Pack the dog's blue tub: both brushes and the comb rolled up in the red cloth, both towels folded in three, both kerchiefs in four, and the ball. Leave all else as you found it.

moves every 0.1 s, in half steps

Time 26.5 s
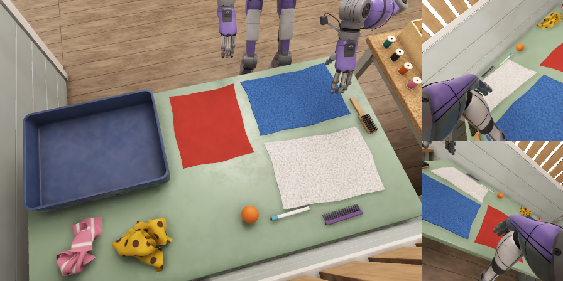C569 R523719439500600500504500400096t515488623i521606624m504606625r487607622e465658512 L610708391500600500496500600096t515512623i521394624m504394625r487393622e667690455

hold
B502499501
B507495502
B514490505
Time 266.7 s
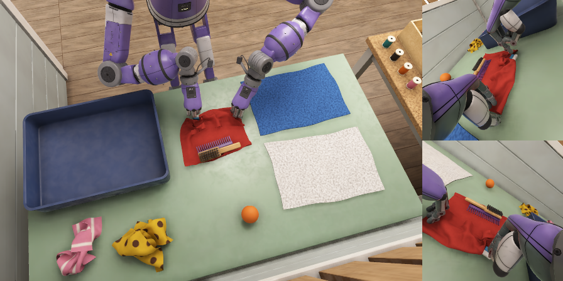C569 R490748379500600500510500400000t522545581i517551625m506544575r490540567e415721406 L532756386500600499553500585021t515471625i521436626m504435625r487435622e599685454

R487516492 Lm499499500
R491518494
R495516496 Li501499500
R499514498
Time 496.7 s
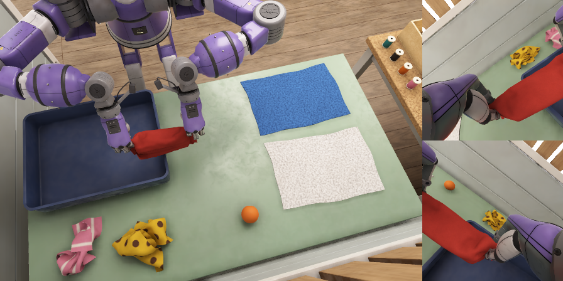C569 R437716333500600500523500403000t516537626i521550626m507548626r487547621e355659362 L487716343500600500477500597000t516463625i522449626m505449626r488453621e547660406

B500495500
B500494500
B500494500
B500495500
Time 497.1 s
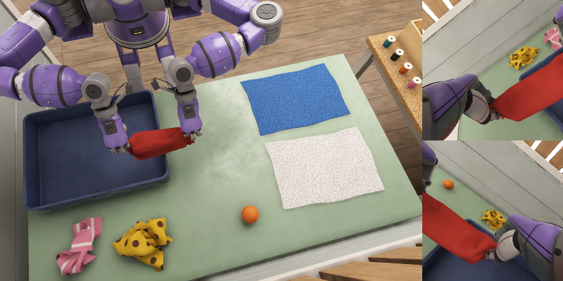C569 R435716332500600500523500403000t516537626i521550626m507548626r487547621e353659362 L485716343500600500477500597000t516463625i522449626m505449626r488453621e545660405

B500495500
B500495500
B500495500
B500496500
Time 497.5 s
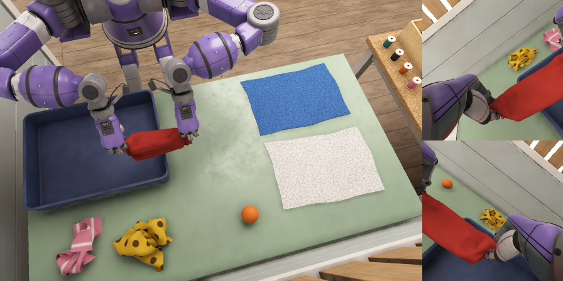C569 R432716332500600500523500403000t516537626i521550626m507548626r487547621e351659361 L483716342500600500477500597000t516463625i522449626m505449626r488453621e542660405

B500496500
B500496500
B500496500
B501497500
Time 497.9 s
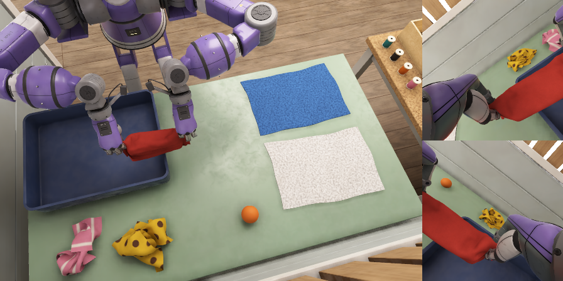C569 R430716331500600500523500403000t516537626i521550626m507548626r487547621e349659361 L481716341500600500477500597000t516463625i522449626m505449626r488453621e541660404

B501497500
B500497500
hold
B500498500
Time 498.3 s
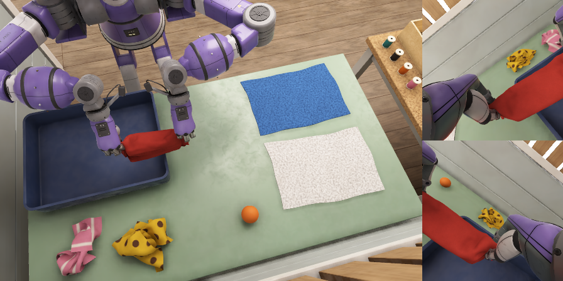C569 R429716331500600500523500403000t516537626i521550626m507548626r487547621e348659360 L480716341500600500477500597000t516463625i522449626m505449626r488453621e540660404

hold
hold
hold
hold
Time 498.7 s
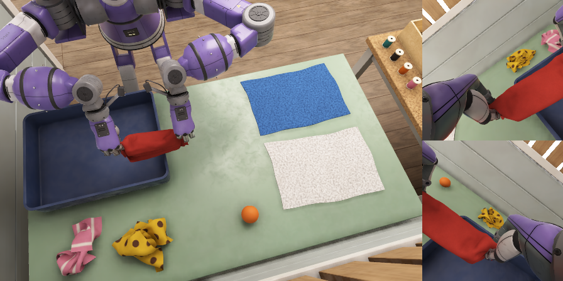C569 R429716331500600500523500403000t516537626i521550626m507548626r487547621e348659360 L480716341500600500477500597000t516463625i522449626m505449626r488453621e539660404

B500499500
hold
B500498500
hold
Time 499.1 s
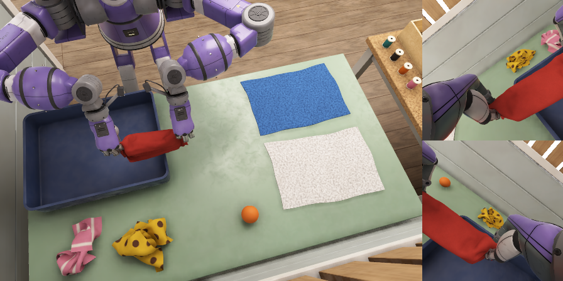C569 R428716330500600500523500403000t516537626i521550626m507548626r487547621e347659360 L479716341500600500477500597000t516463625i522449626m505449626r488453621e539660404

B500498500
B500497500
B500497500
B500497500
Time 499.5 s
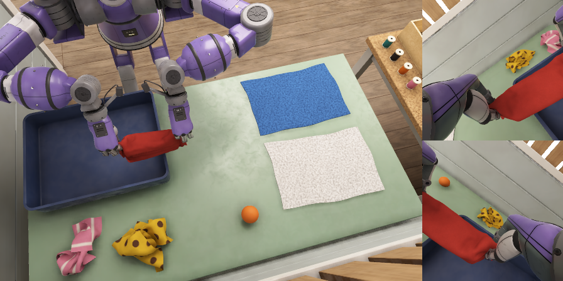C569 R427716330500600500523500403000t516537626i521550626m507548626r487547621e346659360 L478716341500600500477500597000t516463625i522449626m505449626r488453621e538660403

B500496500
B500496500
B500496500
B500496499
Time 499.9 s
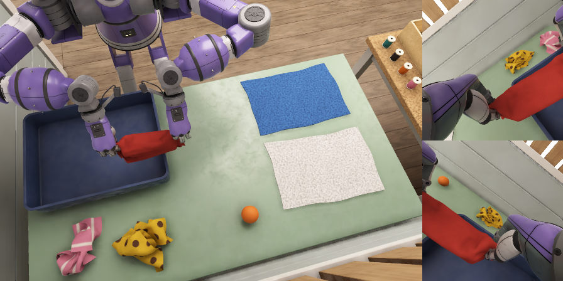C569 R426716330500600500523500403000t516537626i521550626m507548626r487547621e344659359 L476716340500600500477500597000t516463625i522449626m505449626r488453621e536660403

B500495500
B500495500
B500495500
B500495500
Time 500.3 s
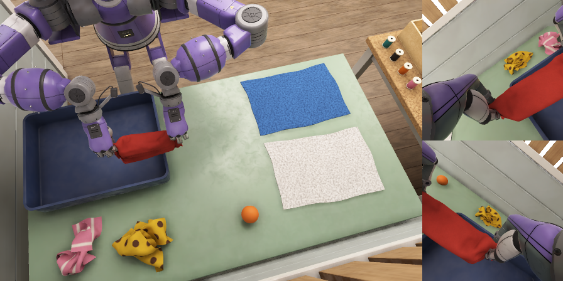C569 R424716329500600500523500403000t516537626i521550626m507548626r487547621e342659359 L474716340500600500477500597000t516463625i522449626m505449626r488453621e534660402

B500494500
B500494500
B500495500
B500495500
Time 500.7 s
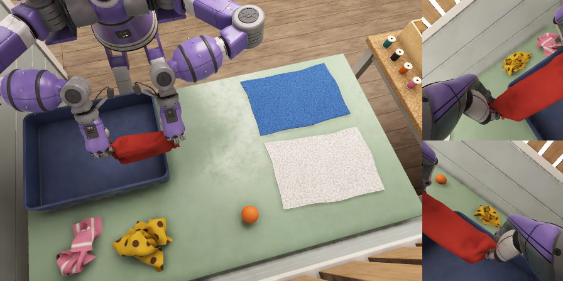C569 R421716329500600500523500403000t516537626i521550626m507548626r487547621e340659358 L472716339500600500477500597000t516464625i522449626m505449626r488453621e532660402

B501495500
B501495500
B500495500
B500495500
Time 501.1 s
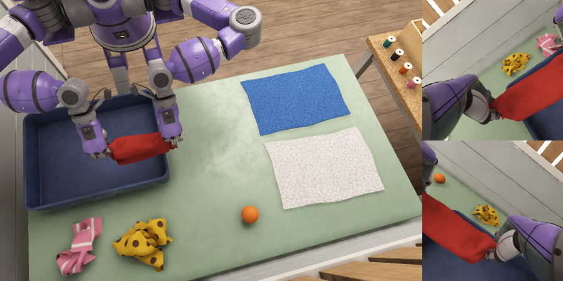C569 R419716328500600500523500403000t516537626i521550626m507548626r487547621e338659358 L470716338500600500477500597000t516463625i522449626m505449626r488453621e530660401

B500495500
B500495500
B500496500
B500496500
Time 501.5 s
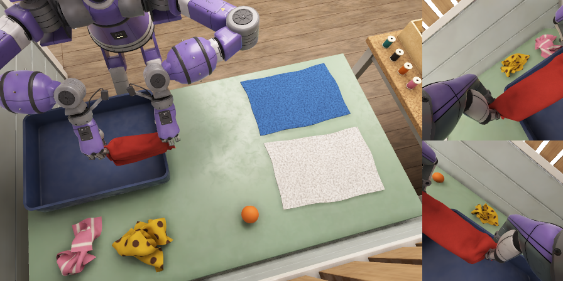C569 R417716327500600500523500403000t516537626i521550626m507548626r487547621e336659357 L468716338500600500477500597000t516463625i522449626m505449626r488453621e528660401

B500496500
B500497500
B500497500
hold
